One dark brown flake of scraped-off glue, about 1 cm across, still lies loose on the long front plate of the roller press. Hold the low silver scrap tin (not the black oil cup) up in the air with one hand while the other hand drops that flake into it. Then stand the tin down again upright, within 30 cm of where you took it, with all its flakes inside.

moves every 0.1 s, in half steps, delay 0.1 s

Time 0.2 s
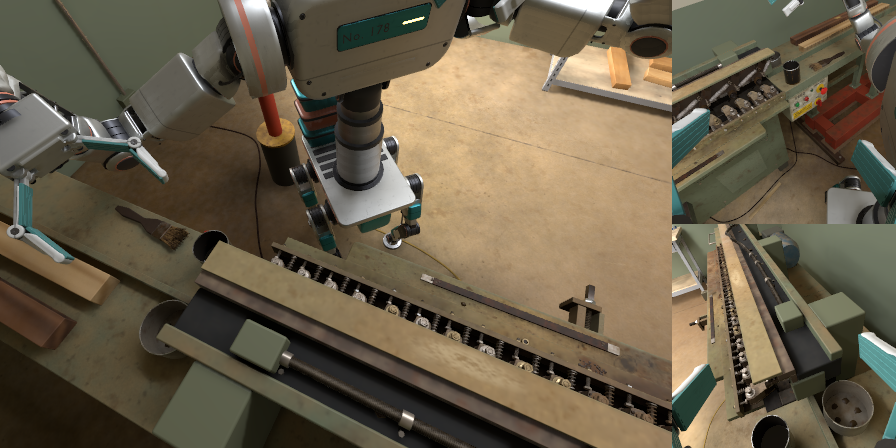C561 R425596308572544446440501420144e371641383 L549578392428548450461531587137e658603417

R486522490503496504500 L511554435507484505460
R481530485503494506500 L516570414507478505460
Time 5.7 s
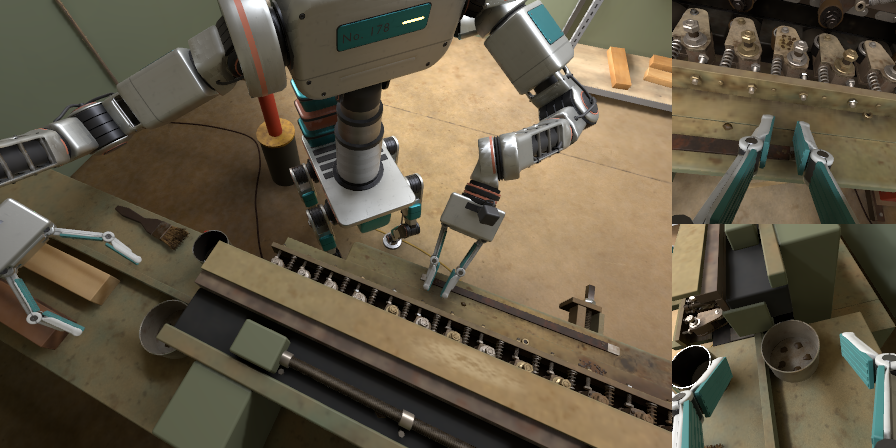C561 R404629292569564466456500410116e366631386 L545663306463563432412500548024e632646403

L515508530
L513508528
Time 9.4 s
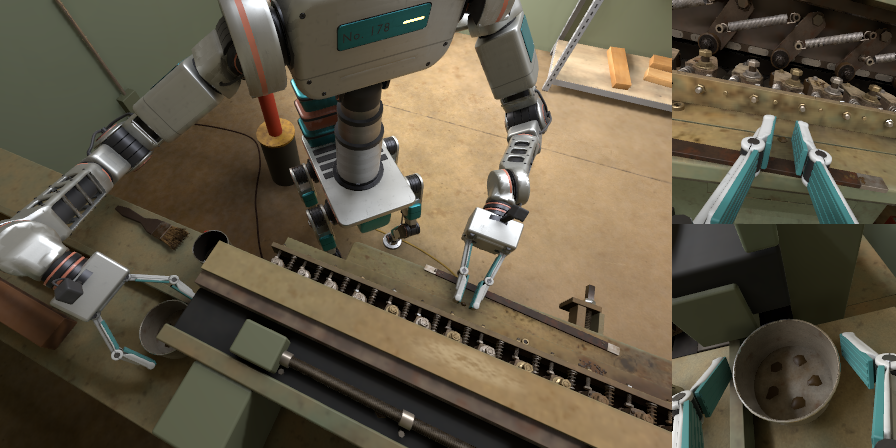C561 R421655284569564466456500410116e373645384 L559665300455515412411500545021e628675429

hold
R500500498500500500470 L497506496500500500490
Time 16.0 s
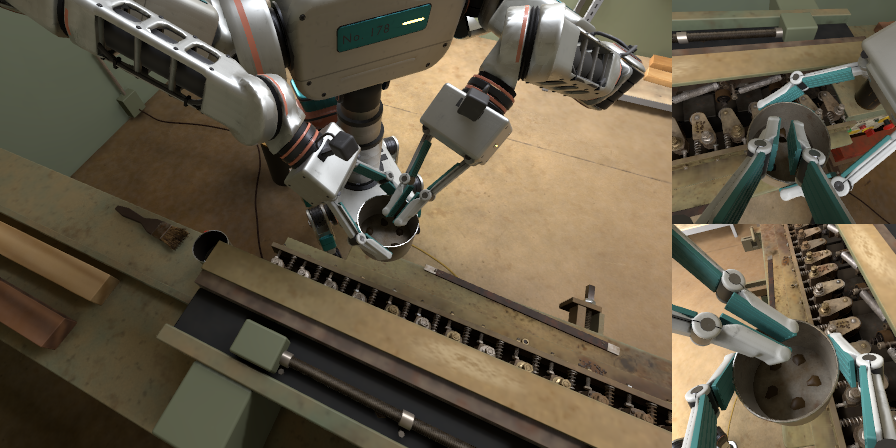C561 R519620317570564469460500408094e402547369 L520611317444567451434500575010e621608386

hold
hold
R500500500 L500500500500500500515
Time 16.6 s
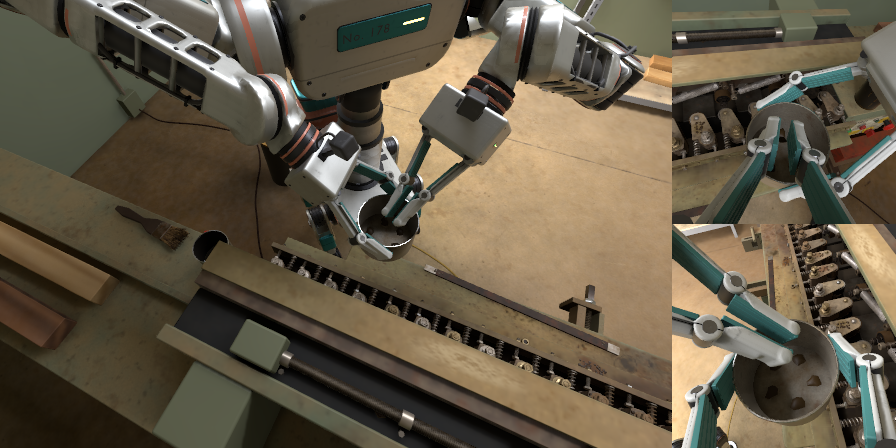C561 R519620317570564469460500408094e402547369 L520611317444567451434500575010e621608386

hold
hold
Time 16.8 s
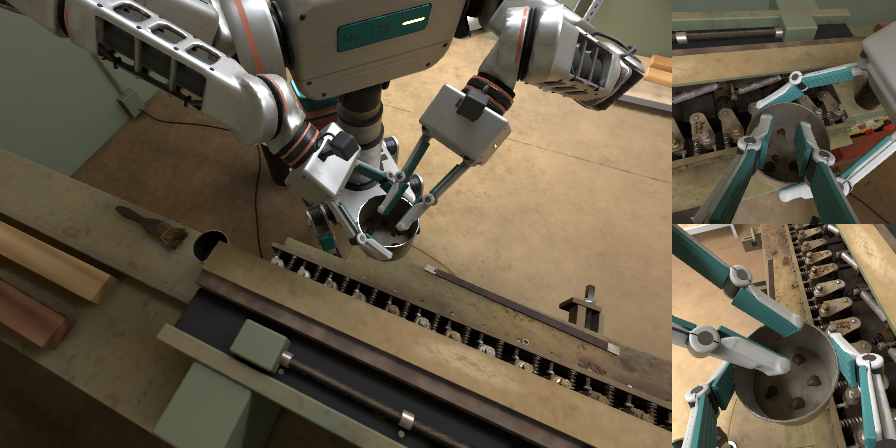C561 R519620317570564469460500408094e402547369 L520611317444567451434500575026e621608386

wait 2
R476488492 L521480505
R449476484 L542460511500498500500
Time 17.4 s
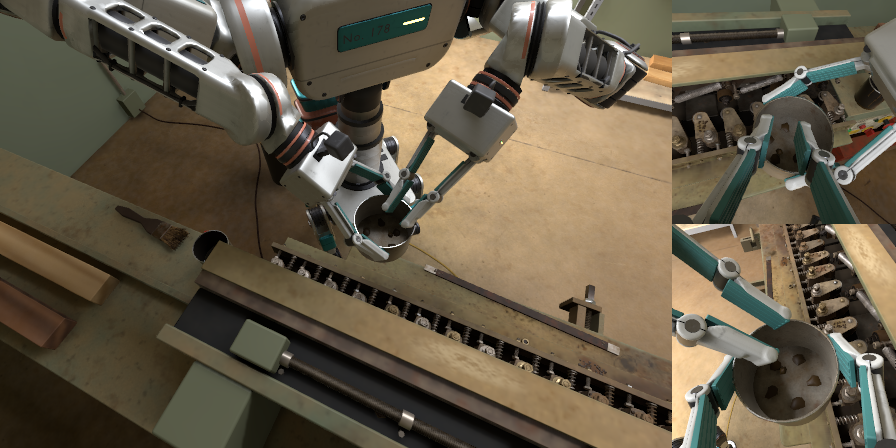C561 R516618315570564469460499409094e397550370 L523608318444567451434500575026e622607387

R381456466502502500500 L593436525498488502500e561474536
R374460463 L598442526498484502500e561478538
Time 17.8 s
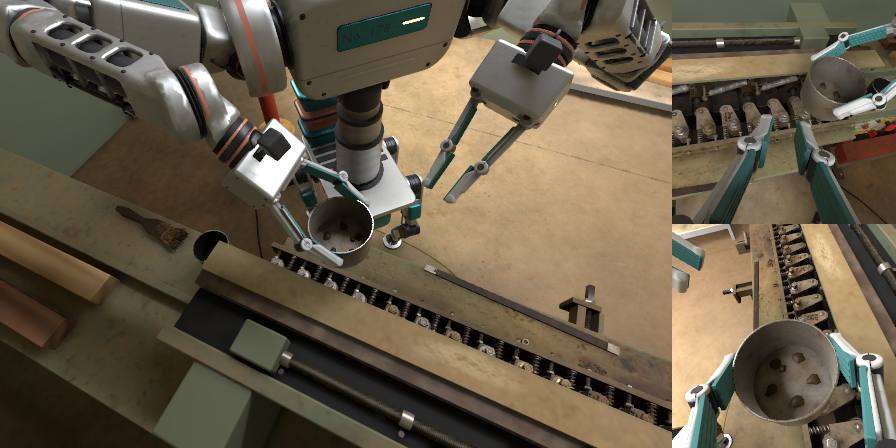C561 R498611310571563468459500409094e380565375 L537598321446565447429500571026e632602393

R367482458 L564474519498484502500e542488531
R365490458 L549482516500488500500e530492523
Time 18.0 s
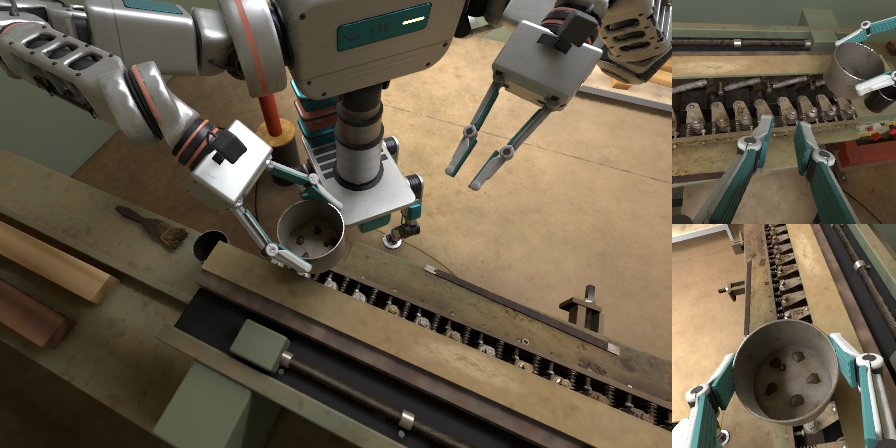C561 R487608307571563468459500409094e374574378 L544594324449565443426500567026e637601396

R365492458500502502500 L530488509500492500500e519494515
R363494458 L515494504
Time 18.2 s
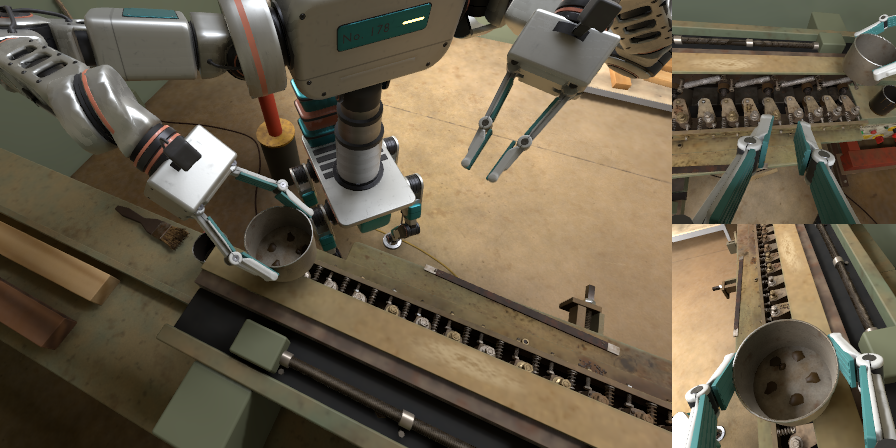C561 R476607303570563468459500409094e369582380 L549593325451564441423500564026e640601398

R363494458502504502500 L504498501
R363494458
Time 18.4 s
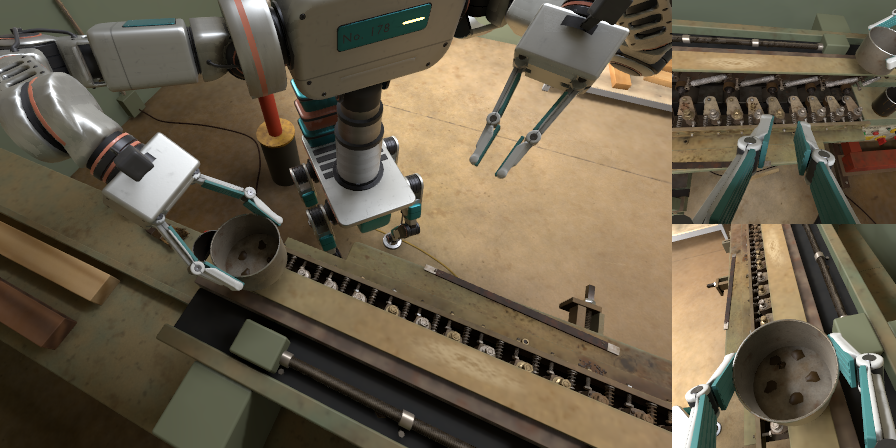C561 R465606300571563468458500409094e367592381 L551592326452564440422500563026e641600399

R365496458e503588481
R365496458
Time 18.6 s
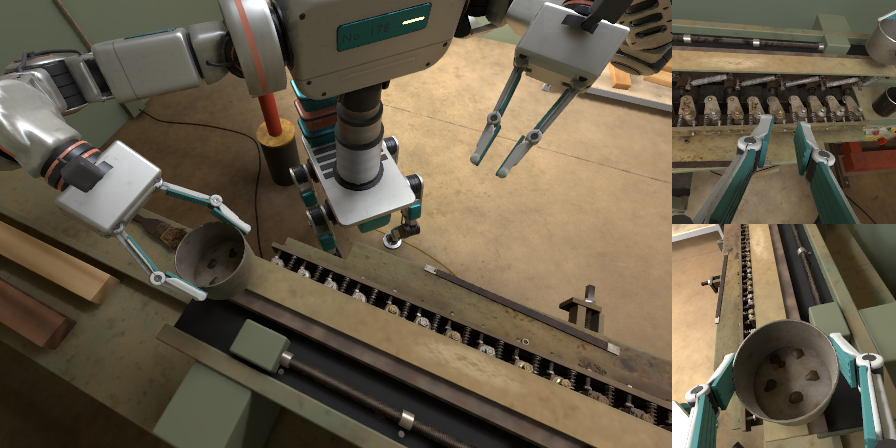C561 R454606296570563467458500409094e366602380 L551592326452564440422500562026e641600399

R363496458501502504500
R363498460501504504500
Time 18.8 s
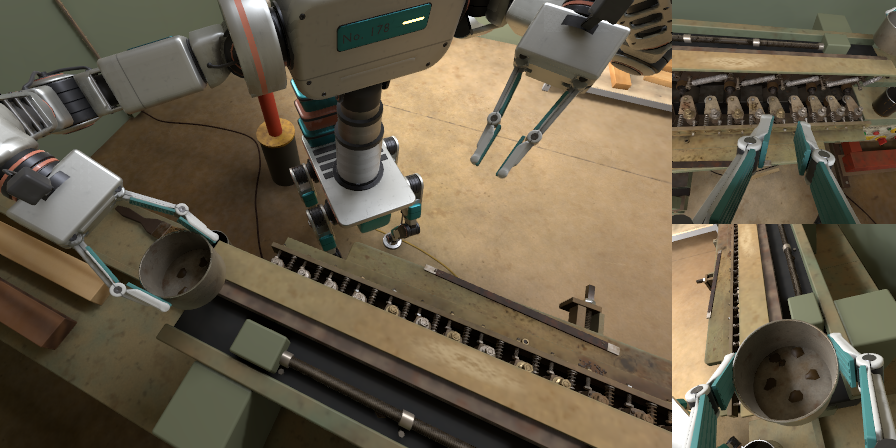C561 R443605292570563467458501409094e366609379 L551592326452564440422500562026e641600399

R368514462
R378538464
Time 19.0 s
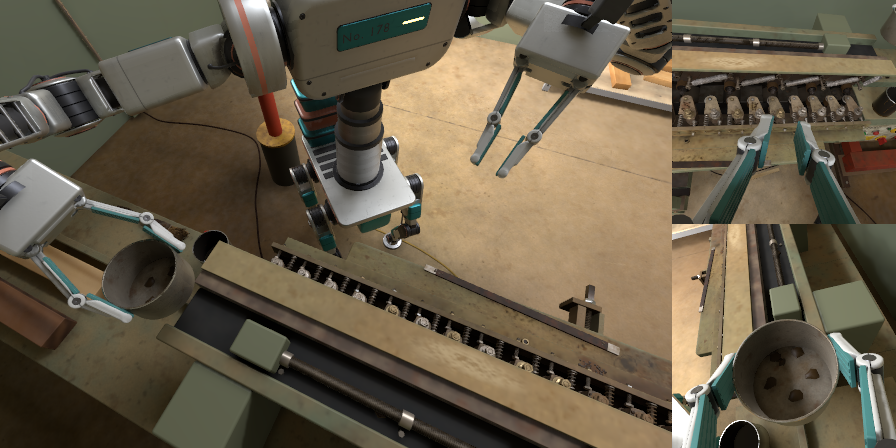C561 R432605289570563467457500410094e366609379 L551592326452564440422500562026e641600399

R408576473
R442608481
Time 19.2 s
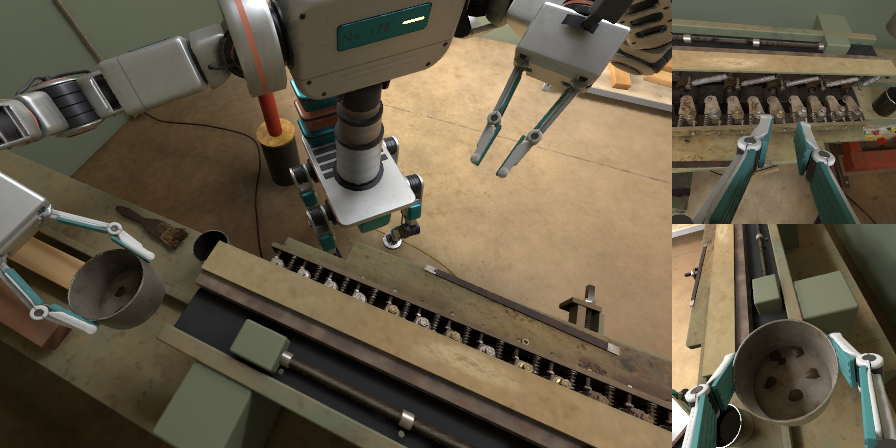C561 R422607286570563467457500410094e366610378 L551592326452564440422500562026e641600399

R472630491
R489638496
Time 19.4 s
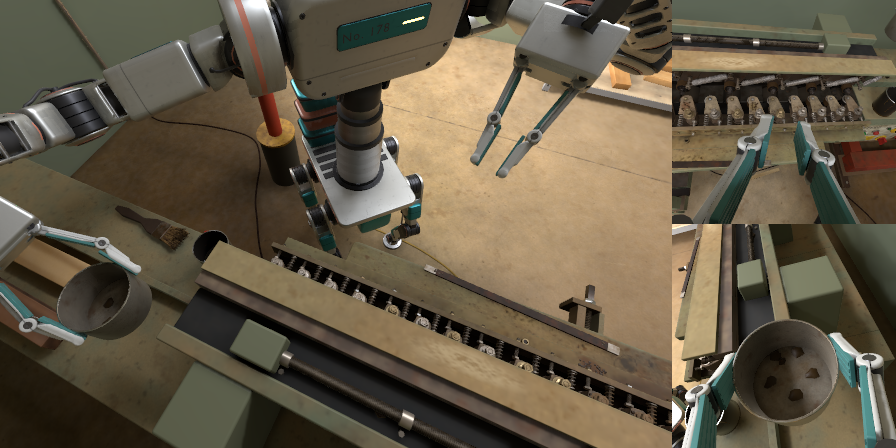C561 R416614284570563466456500410094e367617378 L551592326452564440422500562026e641600399

R496632501
R498622502
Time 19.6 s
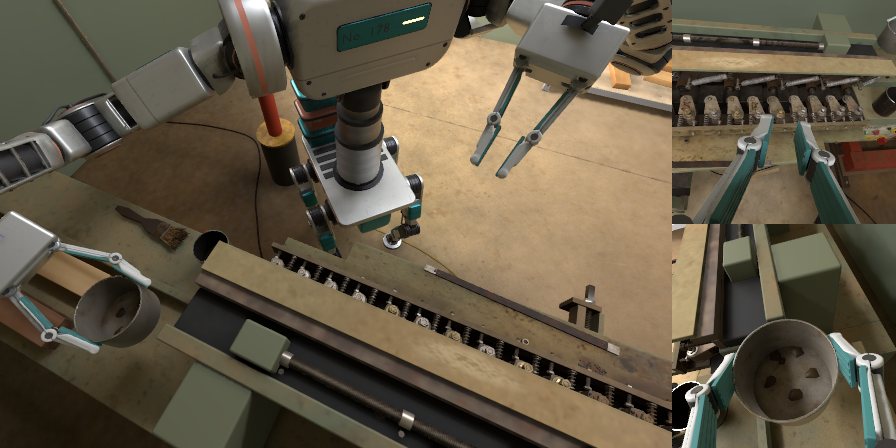C561 R415626283569564466456500410094e369627378 L551592326452564440422500562026e641600399

R498608500
R498596500
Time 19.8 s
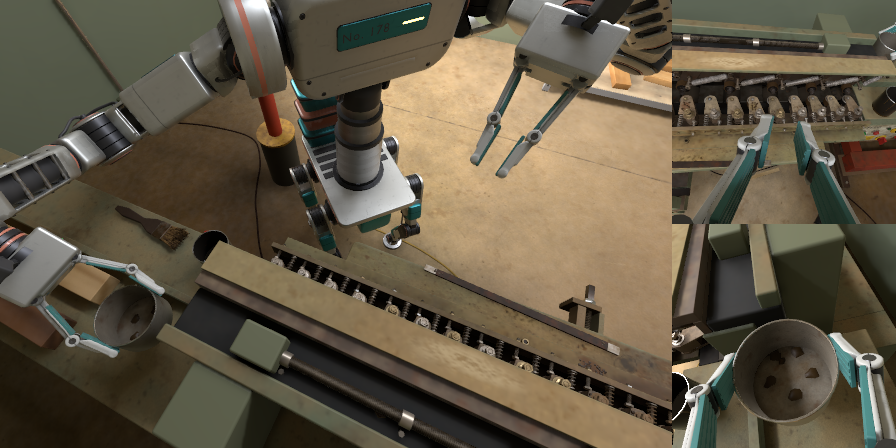C561 R414636284569564466456500410094e370634380 L551592326452564440422500562026e641600399

R500580500
R500566500e512542512
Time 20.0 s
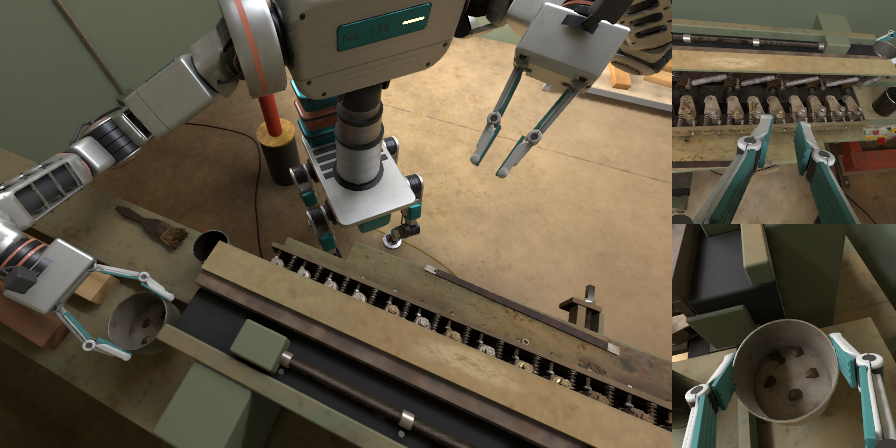C561 R414645284569564466456500410094e371639382 L551592326452564440422500562026e641600399

R500550500e510532509
R500536500
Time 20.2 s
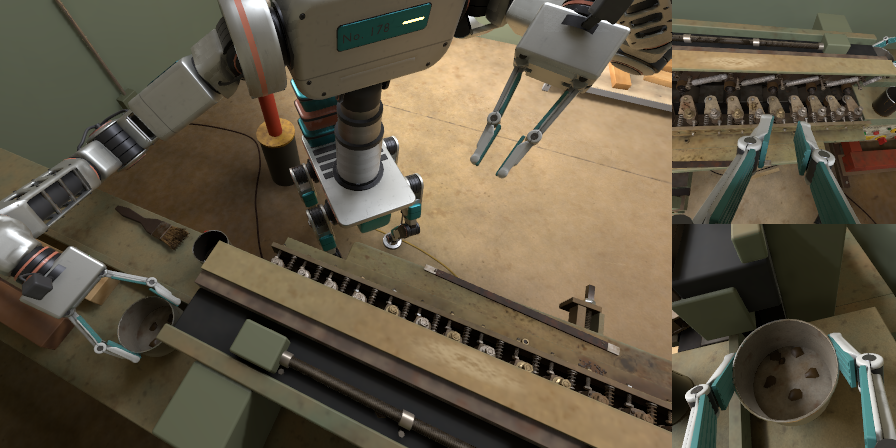C561 R414651284569564466456500410094e372642383 L551592326452564440422500562026e641600399

R500522500
hold
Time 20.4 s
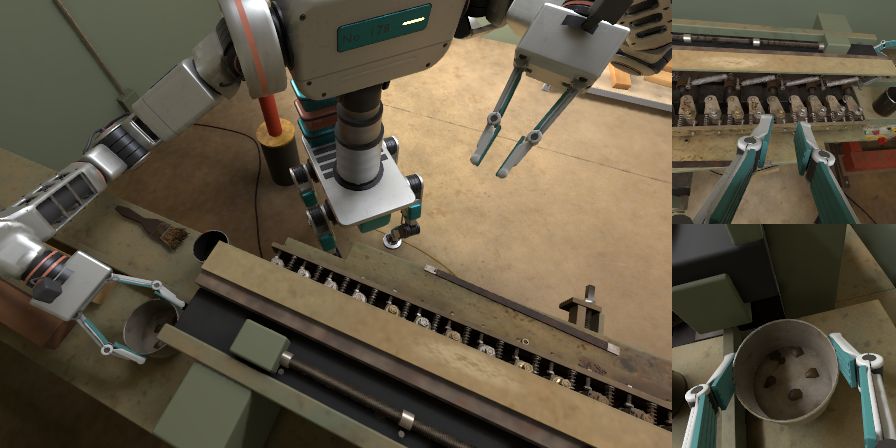C561 R414654284569564466456500410094e372644384 L551592326452564440422500562026e641600399

hold
hold
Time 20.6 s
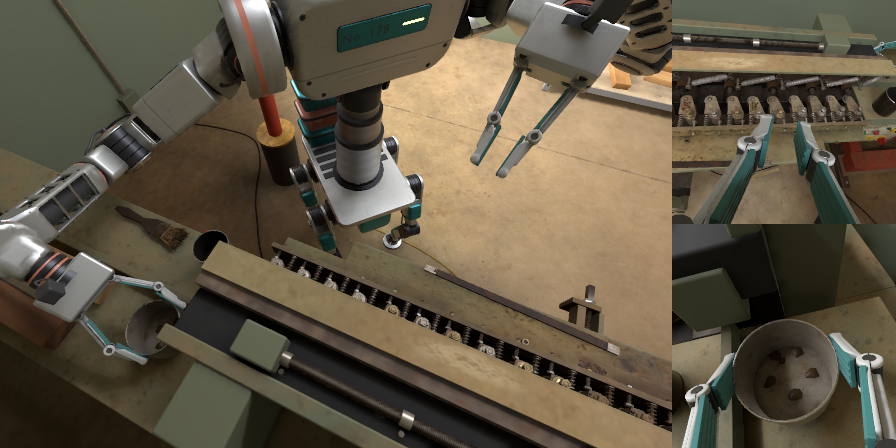C561 R414655284569564466456500410094e372645384 L551592326452564440422500562026e641600399

R500502500500500500520
hold
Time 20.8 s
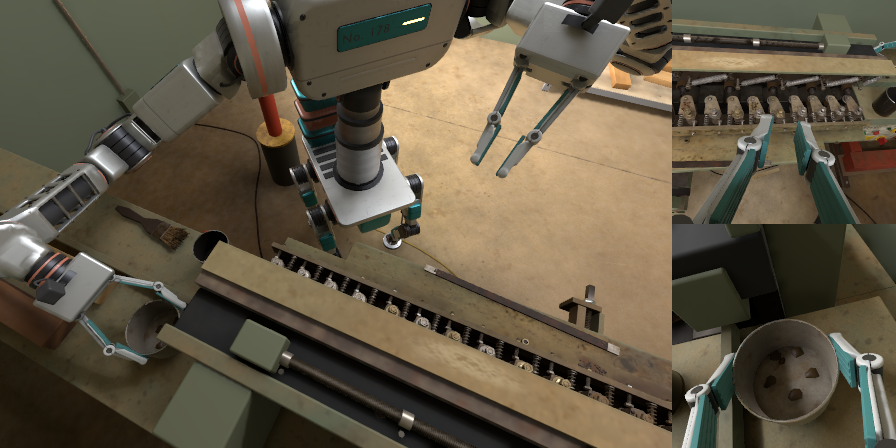C561 R414655284569564466456500410094e372645384 L551592326452564440422500562026e641600399

hold
hold
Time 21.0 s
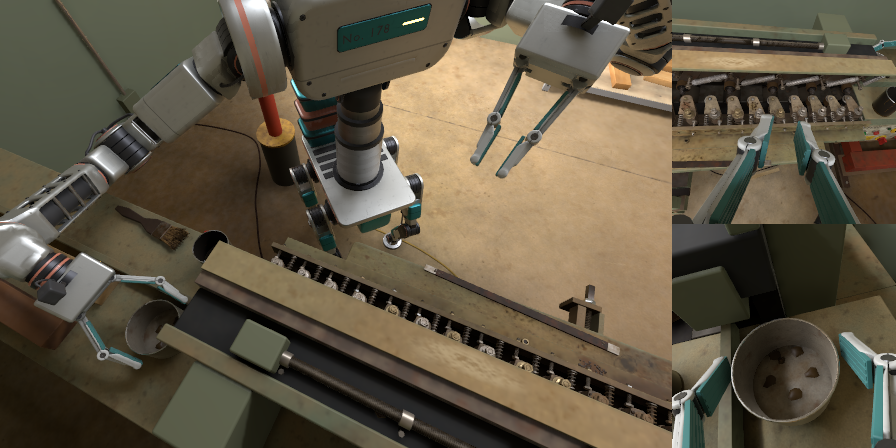C561 R414655284569564466456500410114e373645384 L551592326452564440422500562026e641600399

R498498502
R493486505
R481468509
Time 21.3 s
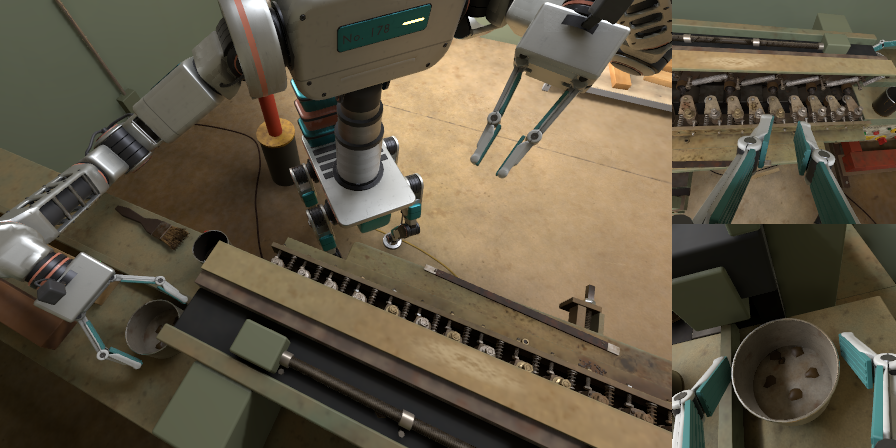C561 R414655284569564466456500410114e372645384 L551592326452564440422500562026e641600399

R466442516
R455420522
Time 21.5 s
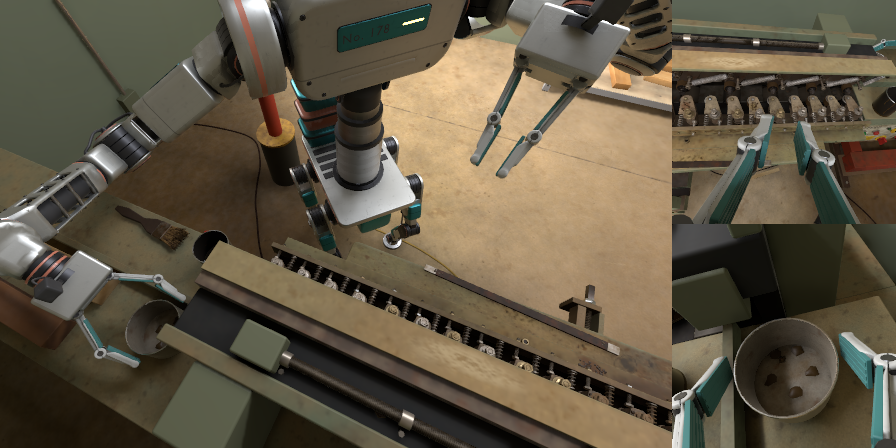C561 R413654284569564466456500410114e372644384 L551592326452564440422500562026e641600399

R448404527
R446396528
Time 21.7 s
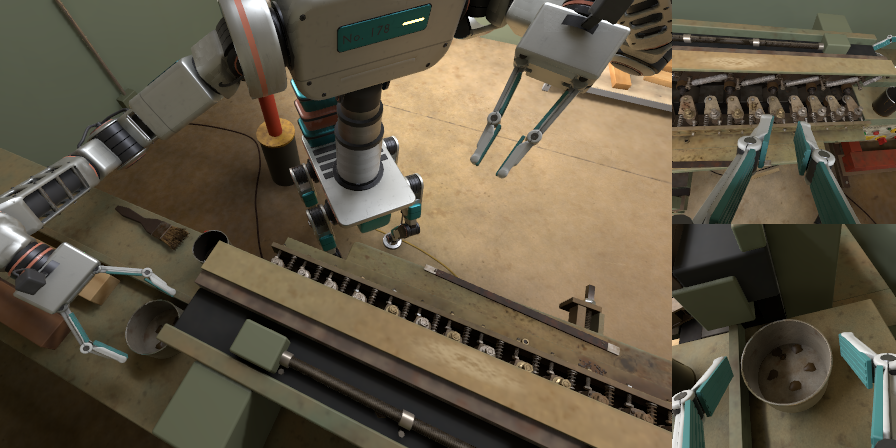C561 R410648286569564466456500410114e370641385 L551592326452564440422500562026e641600399

R450400527
R455410524
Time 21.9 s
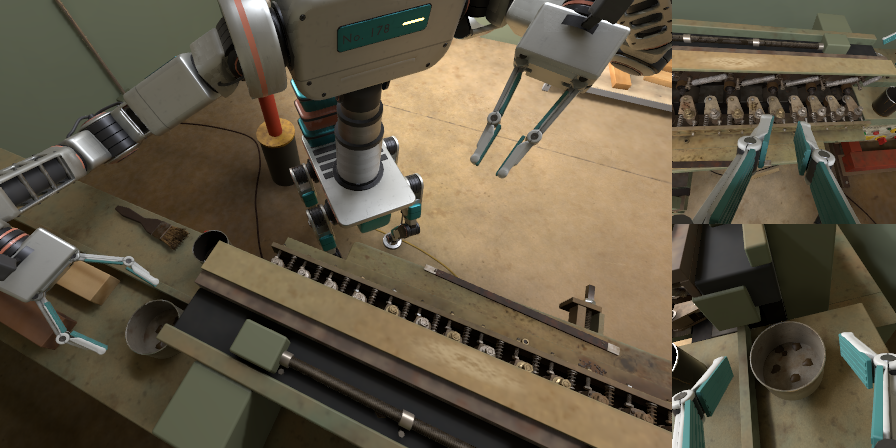C561 R405639288569564466456500410114e368636385 L551592326452564440422500562026e641600399

R465428518
R472446513
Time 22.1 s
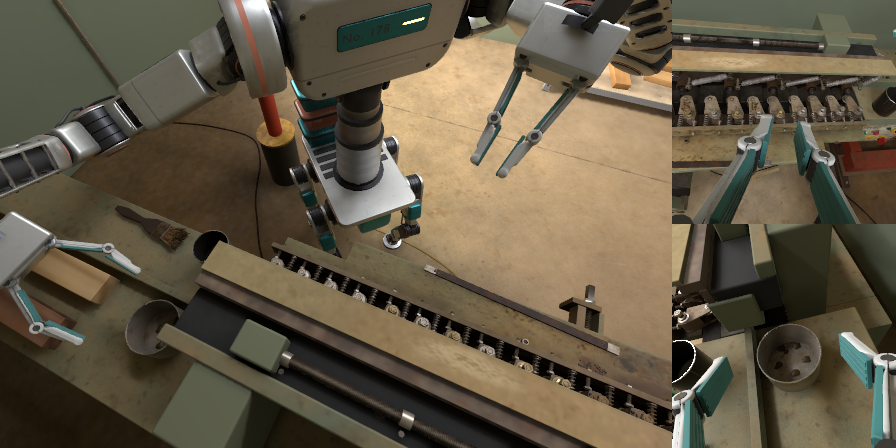C561 R401631290569564466456500410114e367631385 L551592326452564440422500562026e641600399

R483466509
hold
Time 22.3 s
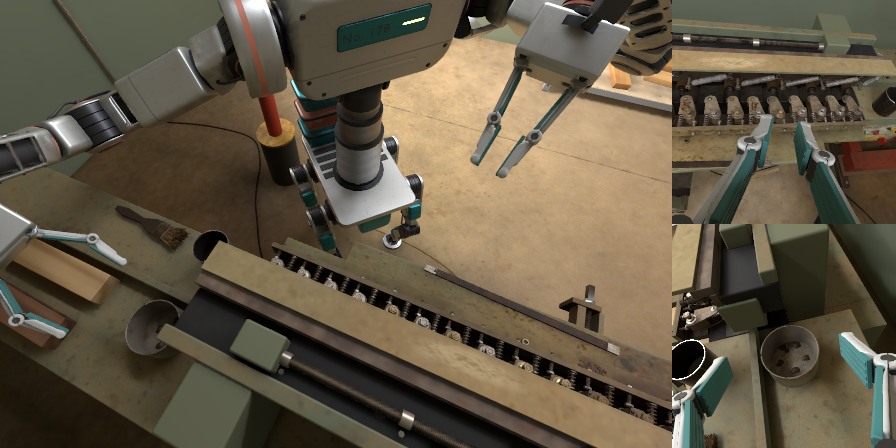C561 R398626291569564466456500410114e366628385 L551592326452564440422500562026e641600399

hold
hold
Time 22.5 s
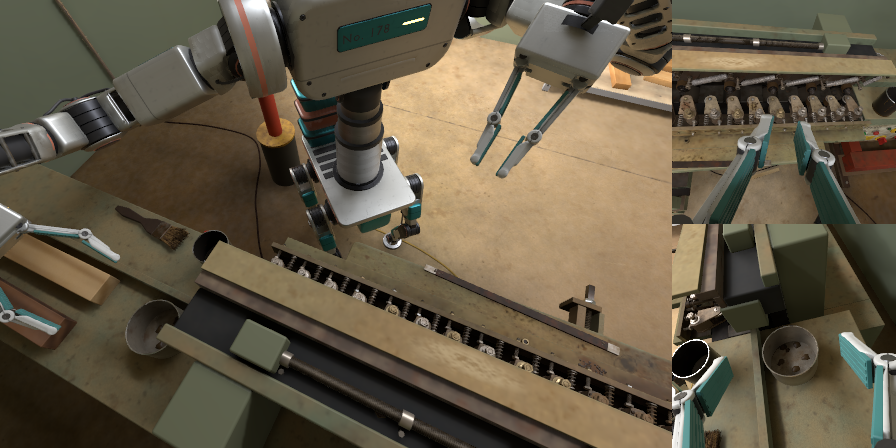C561 R398624292569564466456500410114e366626385 L551592326452564440422500562026e641600399

hold
hold
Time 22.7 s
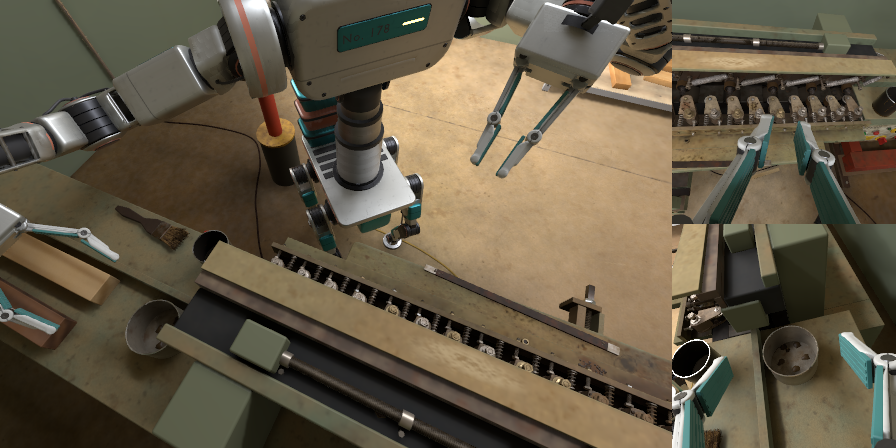C561 R397624292569564466456500410114e366626385 L551592326452564440422500562026e641600399

hold
hold
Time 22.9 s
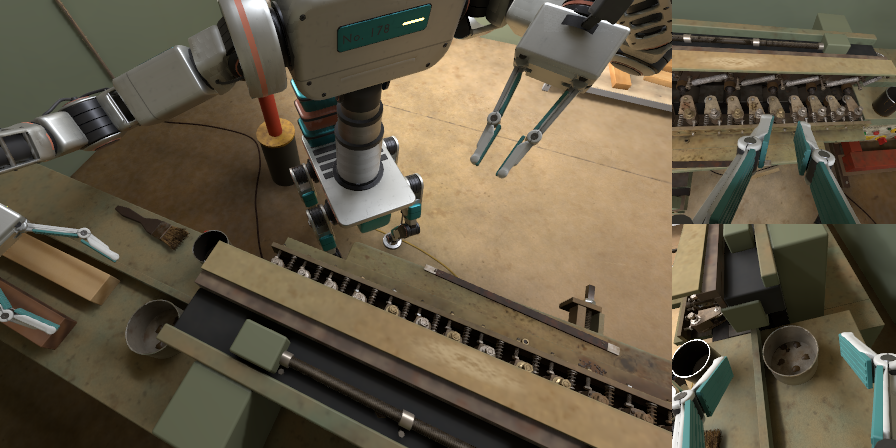C561 R397624292569564466456500410114e366626385 L551592326452564440422500562026e641600399

hold
hold
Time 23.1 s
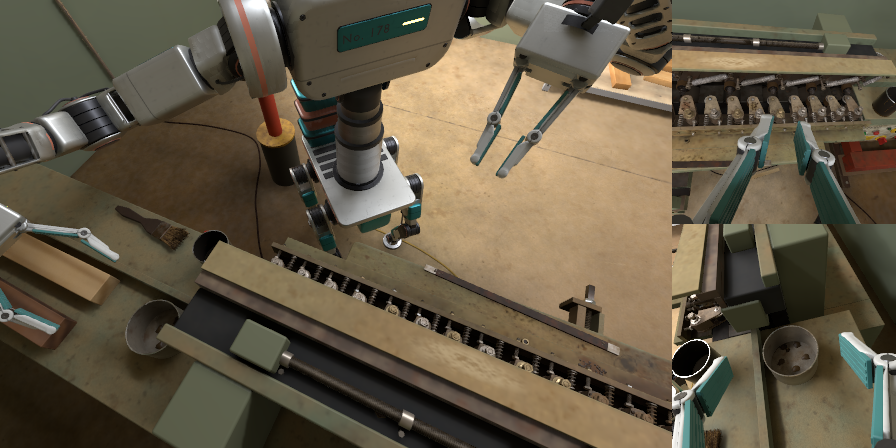C561 R397624292569564466456500410114e366626385 L551592326452564440422500562026e641600399

hold
hold
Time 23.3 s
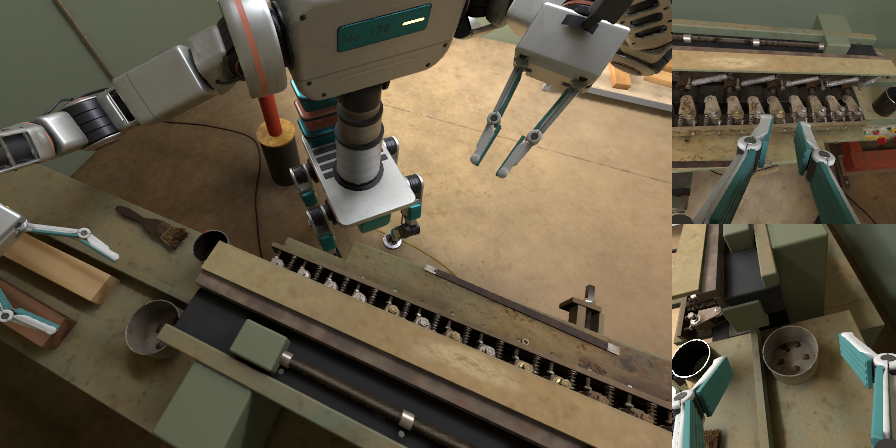C561 R397624292569564466456500410114e366626385 L551592326452564440422500562026e641600399

done
